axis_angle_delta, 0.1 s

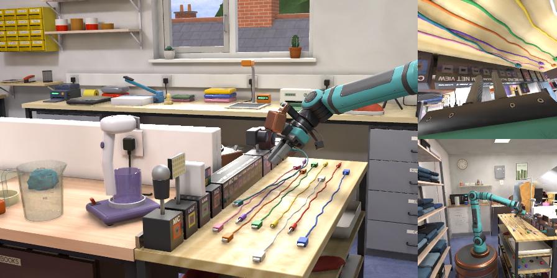R 623 104 89, 33 62 -71, -88 47 0, 22. Base. Camera -344 1385 471, 68 -70 -19, -72 -69 -3

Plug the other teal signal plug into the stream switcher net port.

position: -2.2 7.3 -0.3; rotation: 0.03 -0.01 1.00 8.5
